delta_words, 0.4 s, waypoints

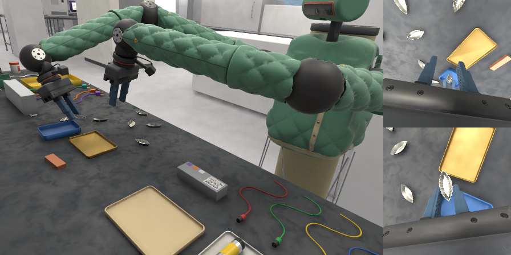R -381 346 805, 51 85 -11, -22 0 -97, 23. L -222 276 782, -23 97 9, -38 0 -92, 40. Camera 1274, 3 42 91, 100 -6 0

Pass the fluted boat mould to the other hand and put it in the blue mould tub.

R left 58 down 13 near 16 tipaway 1 ccw 7 tipleft 4 close 6 L right 8 up 3 near 3 tipaway 0
